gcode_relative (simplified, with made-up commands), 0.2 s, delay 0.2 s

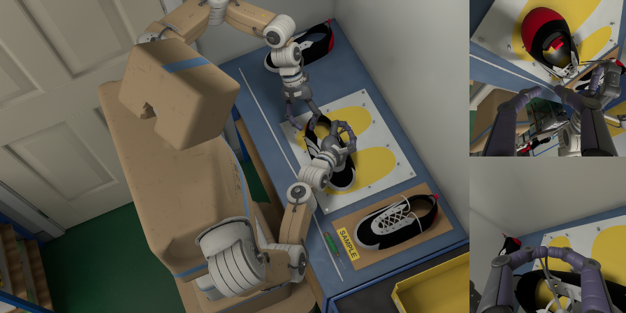R 481 85 118, 77 54 -34, 23 -73 -64, 0, tips 0 -7 130, 0 6 131. L 363 145 127, -2 -57 -82, 76 -54 36, 20, tips 0 19 146, 0 -18 146. Base. Camera 51 -580 1660, 5 43 -90, 92 -37 -12

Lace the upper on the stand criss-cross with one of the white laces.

T1 G91 G1 X0.5 Y-2.2 Z-1.8 A1.6 B1.4 C-2.1 S0.0
T2 G91 G1 X0.0 Y0.0 Z0.0 A0.0 B0.0 C0.0 S19.8
